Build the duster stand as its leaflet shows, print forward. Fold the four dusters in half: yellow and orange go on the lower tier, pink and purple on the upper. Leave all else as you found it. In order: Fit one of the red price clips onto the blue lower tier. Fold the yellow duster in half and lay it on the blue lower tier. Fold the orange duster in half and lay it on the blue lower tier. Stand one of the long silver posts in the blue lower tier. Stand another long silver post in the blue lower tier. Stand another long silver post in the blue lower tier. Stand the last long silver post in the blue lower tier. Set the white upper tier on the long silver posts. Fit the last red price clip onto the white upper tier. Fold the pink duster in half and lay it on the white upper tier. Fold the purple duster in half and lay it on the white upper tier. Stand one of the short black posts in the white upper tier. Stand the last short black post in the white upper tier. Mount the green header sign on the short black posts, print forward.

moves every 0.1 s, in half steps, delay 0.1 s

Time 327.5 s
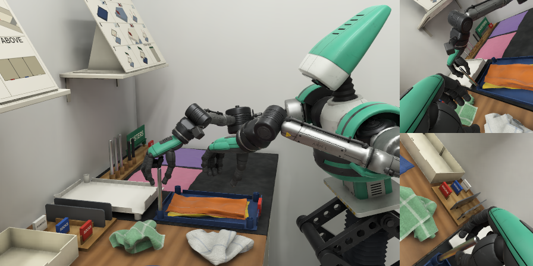C514 R468603529491600498403491479021t515529625i524565626m507565625r490540566l479539560e536576609 L515583483484597520561525425041t515481624i521425625m504425625r487425622l472423610e610564423

R499480502
R500488500501500496500
hold
hold
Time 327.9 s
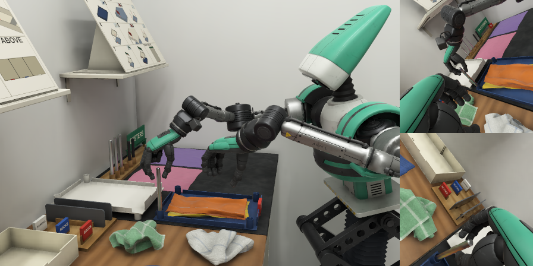C514 R468600529495600499402495478021t515529625i524565626m507565625r490540566l479539560e535574607 L515583483484597520561525425041t515481624i521425625m504425625r487425622l472423610e610564423

hold
Rt500504500i500496500m500497500
Rt500506500i500494500m500495500
Ri500494500
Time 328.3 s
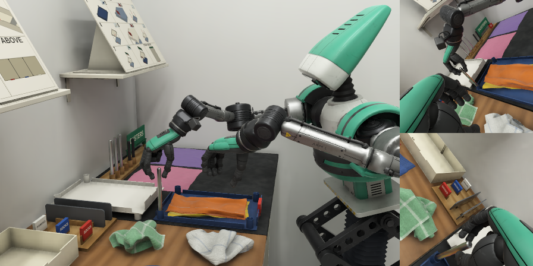C514 R468599529496600499402496479020t515530625i524564626m507564625r490540566l479539560e535574607 L515583483484597520561525425041t515481624i521425625m504425625r487425622l472423610e610564423

Rt500505500i500494500m500495500
Rt500505500i500494500m500495500
Rt500500499i500494499m500495500
Rt500499499i499498499m500495500
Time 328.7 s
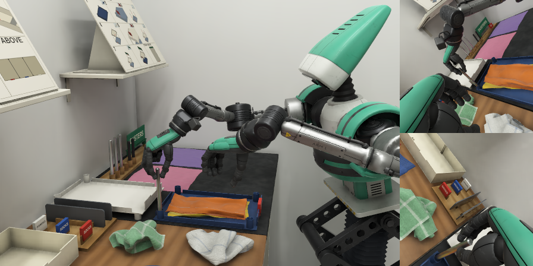C514 R468599529496600499402496479007t515535625i524557626m507558625r490540566l479539560e535574607 L515583483484597520561525425041t515481624i521425625m504425625r487425622l472423610e610564423

Rt500504499i499498499m499500500
Rt501510498i499497499m499500499r500500498l500500499
Rt501509498r500500497l500500497
Rt500507498m500499499
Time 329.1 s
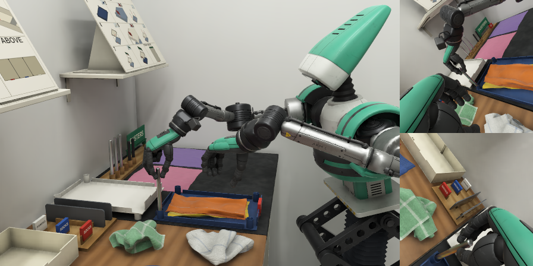C514 R468599529496600499402496479005t515535625i524555626m506556625r491540566l479539560e535574607 L515583483484597520561525425041t515481624i521425625m504425625r487425622l472423610e610564423

Rt500505499r500500497l501500497
Rl500501498
Rt501505499r499501498
hold
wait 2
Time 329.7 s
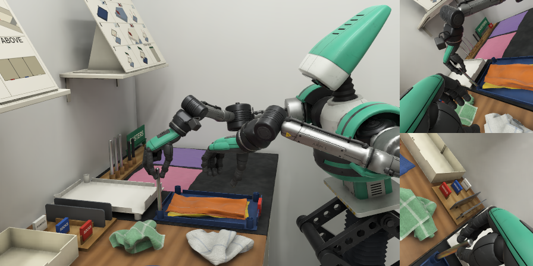C514 R468599529496600499402496479004t515536625i524555626m506556625r490541561l478540555e535574607 L515583483484597520561525425041t515481624i521425625m504425625r487425622l472423610e610564423

R500498500
Rt501506498m500498499r500500499l501500499
hold
hold
R499496502r500501499
hold
Rt501507498
Ri499496499
Rl500500499
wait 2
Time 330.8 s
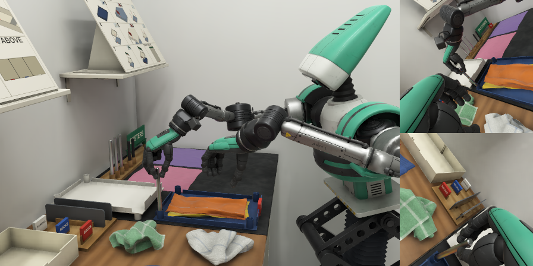C514 R468599529496600499402496479004t515536624i524555626m506556625r490542560l478540554e535573607 L515583483484597520561525425041t515481624i521425625m504425625r487425622l472423610e610564423

R502496501
hold
R500496500
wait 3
R504496501
R506496502
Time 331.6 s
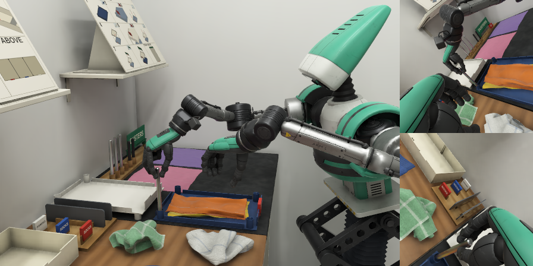C514 R468599529496600499402496479004t515536624i524555626m506556625r490542559l478540554e535573607 L515583483484597520561525425041t515481624i521425625m504425625r487425622l472423610e610564423

Re499494504
hold
hold
hold
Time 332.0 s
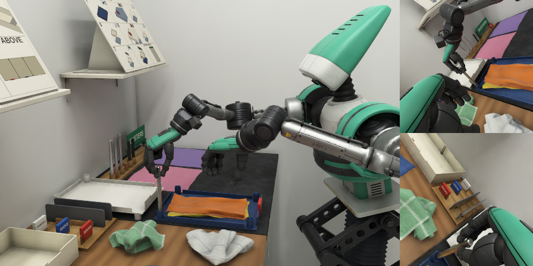C514 R469599529496600499402495479004t515536624i524555626m506556625r490542559l478540554e535573607 L515583483484597520561525425041t515481624i521425625m504425625r487425622l472423610e610564423

hold
R502498499
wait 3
R499496502
R499494502
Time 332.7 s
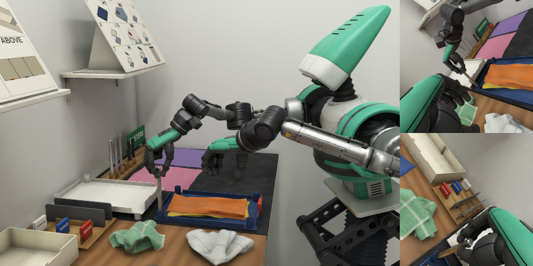C514 R469598529496600499402496479004t515536624i524555626m506556625r490542559l478540554e535573607 L515583483484597520561525425041t515481624i521425625m504425625r487425622l472423610e610564423

hold
hold
hold
R501504498
R501508498
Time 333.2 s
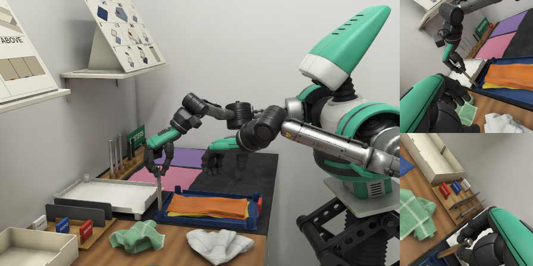C514 R469598529496600499402496479004t515536624i524555626m506556625r490542559l478540554e535572607 L515583483484597520561525425041t515481624i521425625m504425625r487425622l472423610e610564423

R502512501
R501510502
R499506502
R500506500
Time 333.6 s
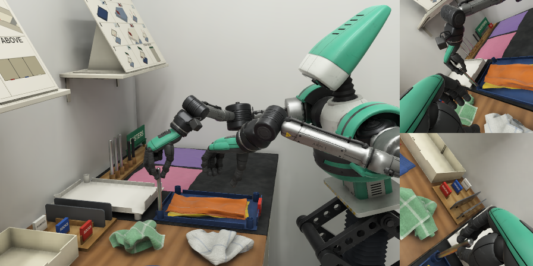C514 R469600529495600499402495479004t515537624i524555626m506556624r490542559l478540554e535573607 L515583483484597520561525425041t515481624i521425625m504425625r487425622l472423610e610564423

Rt502506499r500500499
hold
Rt502504499
Rt500501500i500499500m500499500r500500501
Rt500499500i500501500m500501500
Ri500502500m500502500
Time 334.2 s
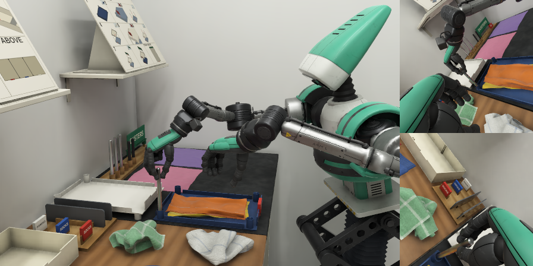C514 R469600529495600499402495479004t515536625i524555626m506556624r490542559l478540553e535574607 L515583483484597520561525425041t515481624i521425625m504425625r487425622l472423610e610564423

Rt500498500i500502500m500502500
Rt500498499i500503500m500503500
Rt500494499i500507499m500506500r500500501l500500501
Rt500489500i499512500m500511501r500499503l500499502
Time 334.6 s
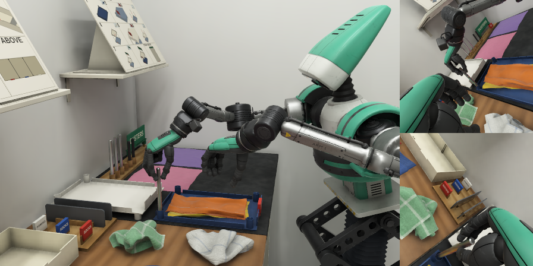C514 R469601529496600499402496479008t515534625i525557626m506558625r490542560l479540553e535574607 L515583483484597520561525425041t515481624i521425625m504425625r487425622l472423610e610564423

Ri499511500r500498503l501498503
Rm500506500r500498503
Rt500498500r500500502l500500502
Rm500501500r500500502l500500502
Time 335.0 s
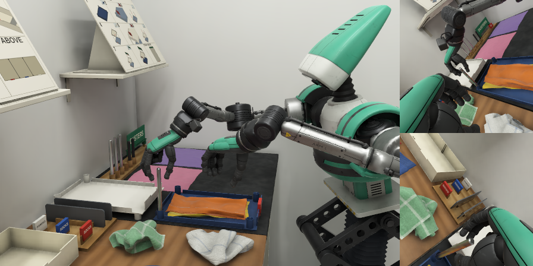C514 R469601529496600499402496479030t515524625i524569626m506569625r490540563l479538556e535574607 L515583483484597520561525425041t515481624i521425625m504425625r487425622l472423610e610564423

Rr500500502
Rr500500502l500500502
hold
Rl500501501
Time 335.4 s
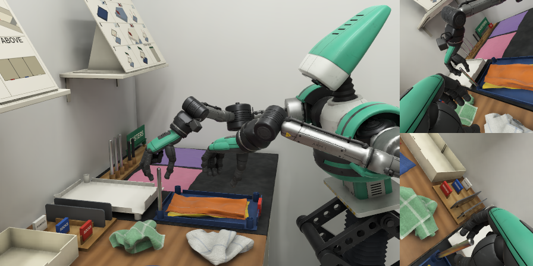C514 R469600529496600499402496479031t515524624i523570626m506570625r490540565l479538559e535574607 L515583483484597520561525425041t515481624i521425625m504425625r487425622l472423610e610564423

hold
hold
hold
R500492508499502502500
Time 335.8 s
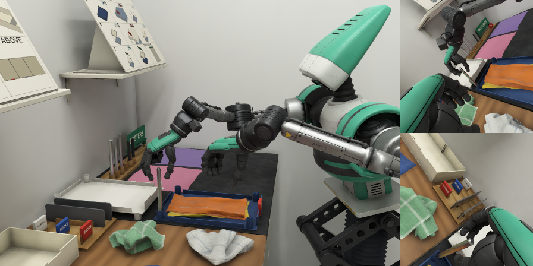C514 R469600529496600499402496479031t515524624i523570626m506570625r490540566l478539559e535574607 L515583483484597520561525425041t515481624i521425625m504425625r487425622l472423610e610564423

R499482518499504502500
R500472531499504502500
R500470539499506502500
R496474553499508502500
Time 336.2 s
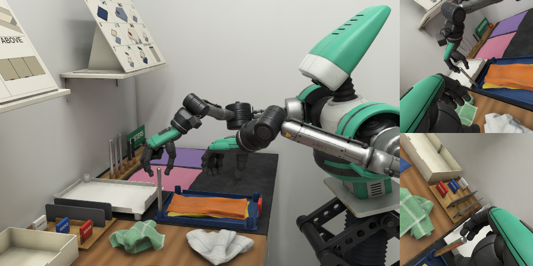C514 R469597532494600499402494481031t515524624i523570626m506570625r490540566l478539559e535573610 L515583483484597520561525425041t515481624i521425625m504425625r487425622l472423610e610564423

R495480565499510502500
R495488581499510502500e510498563
R495494596499512502500e516500573
R496494607501514502500e521504578
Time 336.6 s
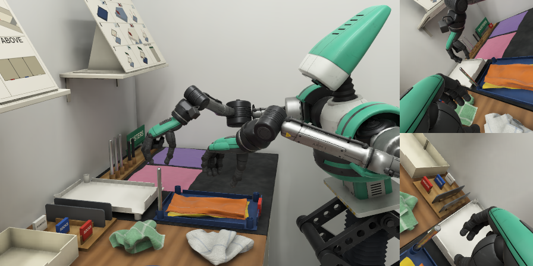C514 R468593545493600499401493487031t515524624i523570626m506570625r490540566l478539559e536573620 L515583483484597520561526425041t515481624i521425625m504425625r487425622l472423610e610564423

R498496609501514502500e526510575
R497498611501512502500e529506576
R495496612499512502500e534502573
R494498614499512502500e537504570
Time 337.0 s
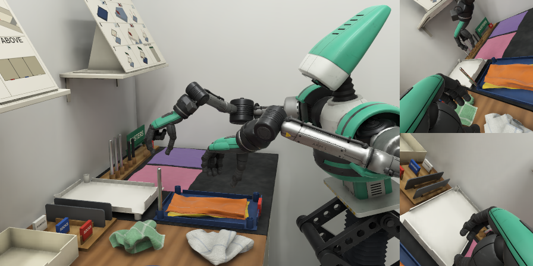C514 R466592567490600500401490496031t515524624i523570626m506570625r490540566l478539559e541574636 L515583483484597520561526425041t515481624i521425625m504425625r487425622l472423610e610564423

R493496612499512504500e537502562
R490500609501514502500e537502555
R485498604501514502500e535498547
R480498598501514502500
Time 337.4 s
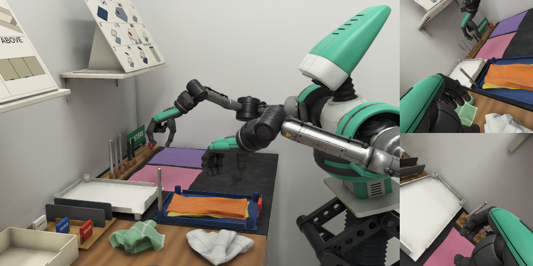C514 R465592591488599501401488505031t515524624i523570626m506570625r490540566l478539559e549574650 L515583483484597520561525425041t515481624i521425625m504425625r487425622l472423610e610564423

R475498593501512504500
R469500585499512504500
R462500579499514502500
R449502575499514502500
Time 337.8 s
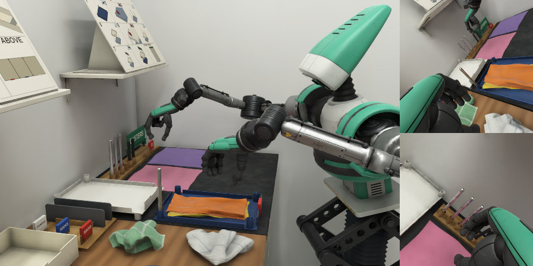C514 R459592610486599502402486514031t515524624i523570626m506570625r490540566l478539559e554574656 L515583483484597520561525425041t515481624i521425625m504425625r487425622l472423610e610564423

R435504574501514502500
R421510570502514501500
R413514562500514500500
R418516544499512502500e457482445
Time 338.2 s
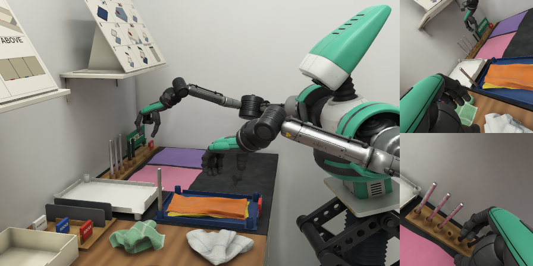C514 R446593626486599503404486524031t515524624i523570626m506570625r490540566l478539559e551573652 L515583483484597520561525425041t515481624i521425625m504425625r487425622l472423610e610564423

R427514524501508502500
R438514506
R447516496
R459516491
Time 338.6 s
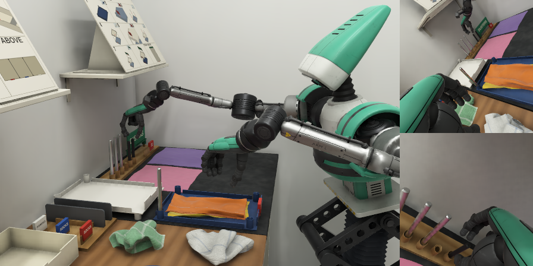C514 R431597632487599504406486530031t515524624i523570626m506570625r490540566l478539559e543570640 L515583483484597520561525425041t515481624i521425625m504425625r487425622l472423610e610564423

R472510490
R485506494
hold
hold
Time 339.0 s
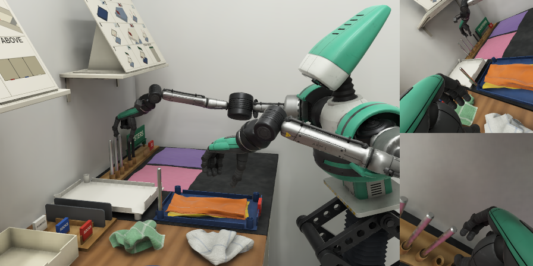C514 R425600631486599504406485530031t515524624i523570626m506570625r490540566l478539559e539568630 L515583483484597520561525425041t515481624i521425625m504425625r487425622l472423610e610564423

hold
R498502493
R495506486
R495510478
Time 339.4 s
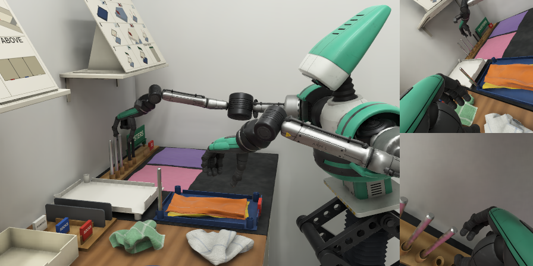C514 R425600631486599505406485530031t515524624i523570626m506570625r490540566l478539559e538568630 L515583483484597520561525425041t515481624i521425625m504425625r487425622l472423610e610564423

R495512474
R493516471
R493516473
R493516480
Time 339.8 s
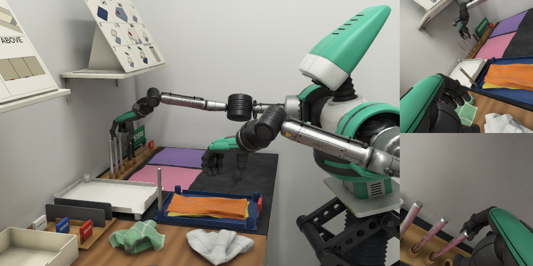C514 R423603626486599505406485530031t515524624i523570626m506570625r490540566l478539559e537568626 L515583483484597520561525425041t515481624i521425625m504425625r487425622l472423610e610564423

R496510484
hold
R501500498
hold
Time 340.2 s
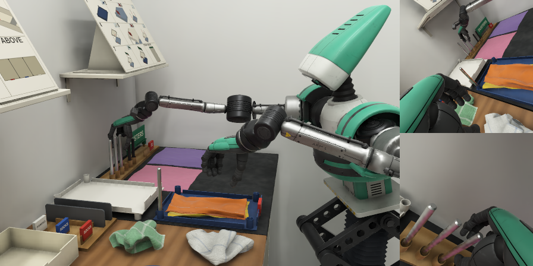C514 R422605622486599505406485530031t515524624i523570626m506570625r490540566l478539559e537569623 L515583483484597520561525425041t515481624i521425625m504425625r487425622l472423610e610564423

hold
Rt500503500i500496500m500497500
Rt500505500i500494500m500495500
Rt500505500i500493500m500495500
Rt500505500i500493500m500495500
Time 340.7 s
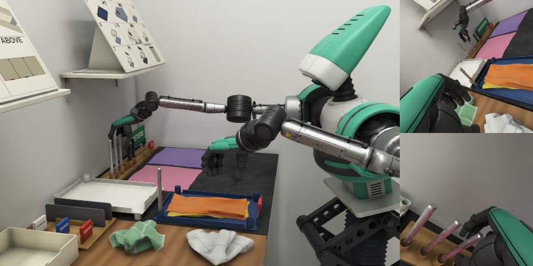C514 R422605622486599505406485530026t515526624i524567626m506567625r490540566l478539559e537569623 L515583483484597520561525425041t515481624i521425625m504425625r487425622l472423610e610564423

Rt500504500i500493500m500495500
Rt500504500i500493499m500495500
Rt500504500i500493499m500495500
Rt500504500i500494500m500495500
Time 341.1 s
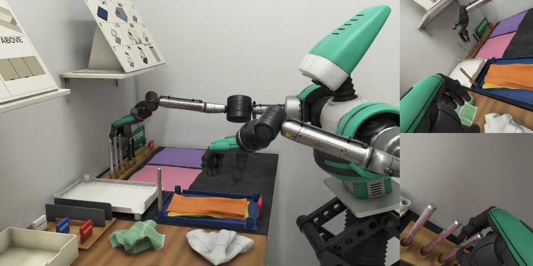C514 R422605622486599505406485530013t515532624i524558626m506561625r490540566l478539559e537569623 L515583483484597520561525425041t515481624i521425625m504425625r487425622l472423610e610564423

Rt500505500i500495500m500495500
Rt500499500i500501500m500495500
Rt500499500m500495500
Rt501505499i499496499m500499499
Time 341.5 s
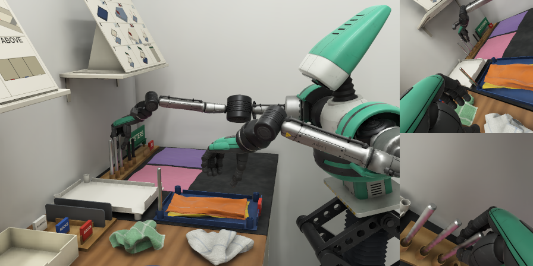C514 R422605622486599505406485530006t515534625i524554626m506555626r490540566l478539559e537569623 L515583483484597520561525425041t515481624i521425625m504425625r487425622l472423610e610564423

Rt501511497i499493498m500499498r500501498l501500498
Rt501508498i499494499m500501499r500500497
Rm500499499r500500497l501500497
Rm500498499r500500497
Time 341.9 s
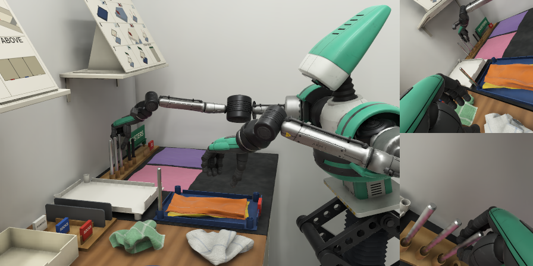C514 R422605622486599505406485530004t514535624i524554626m506555625r490540564l479539558e537569623 L515583483484597520561525425041t515481624i521425625m504425625r487425622l472423610e610564423

Rr500500497l500500498
Rt501507498l500501498
Ri499495498r500501498
Rl500501499
